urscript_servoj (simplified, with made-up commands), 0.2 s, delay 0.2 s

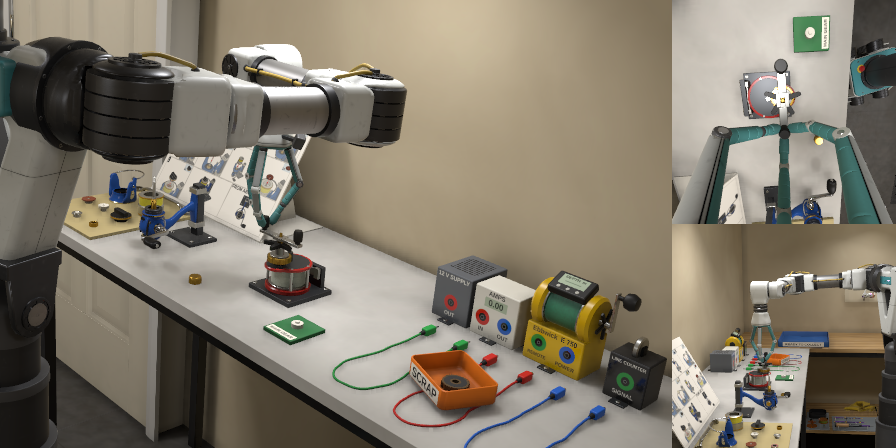R joints 88 23 -90 95 87 -91 -61, 594 -24 138, -3 -2 -100, -68 73 1, 11, tips 0 -12 197, 11 6 198, -10 6 198. Torso joints 376. Base. Camera -752 -937 715, 82 46 -33, 52 -85 9
servoj([1.5276, 0.3999, -1.5644, 1.6539, 1.5236, -1.5854, -1.0625])
rq_move(238)
set_thumb([0.000, -0.012, 0.197])
set_index([0.011, 0.006, 0.198])
set_middle([-0.010, 0.006, 0.198])
set_torso([0.376])
set_base([0.000, 0.000, 0.0000])

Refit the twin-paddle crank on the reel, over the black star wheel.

servoj([1.5244, 0.3999, -1.5662, 1.6530, 1.5192, -1.5825, -1.0632])
rq_move(240)
set_thumb([0.000, 0.004, 0.191])
set_index([-0.014, -0.008, 0.185])
set_middle([0.014, -0.006, 0.187])
set_base([0.000, 0.000, 0.0001])
